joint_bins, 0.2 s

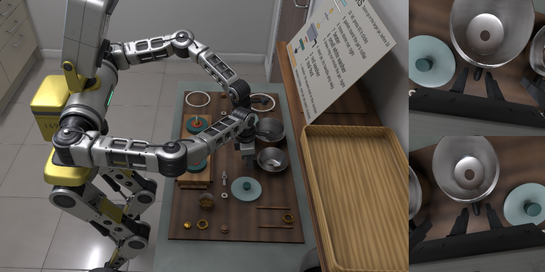R joints 91 12 -95 60 -95 78 -131, 594 -66 889, 20 0 -98, 1 -100 0, 38. L joints 102 12 -114 64 -79 69 -130, 586 72 895, 20 0 -98, 0 -100 0, 38. Torso joints 356. Base. Camera 453 -953 1880, -2 71 -70, 100 3 1

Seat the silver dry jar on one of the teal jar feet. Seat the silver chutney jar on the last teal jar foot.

126 128 127 128 127 126 128 88 125 127 127 127 127 126 128 88 128 128 128 128
